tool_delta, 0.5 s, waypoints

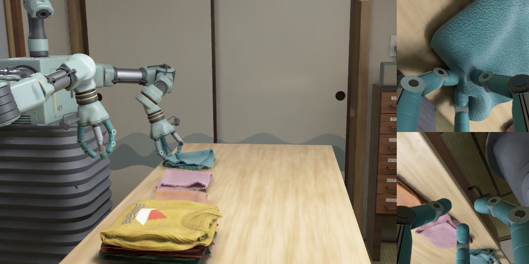R -284 320 1319, 16 98 11, -34 -5 94, 34, tips 0 -25 147, 22 13 147, -22 13 147. L -108 446 1715, 34 94 -6, 92 -34 -18, 14, tips 0 19 144, 13 -6 143, -9 -7 143. Base. Camera 1290, -1 20 98, 100 3 0

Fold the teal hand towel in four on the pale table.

R500500500500500500501t500500500i501500501m500500499 L500494496503500500541t500517502i517488503m478489504 B500500500
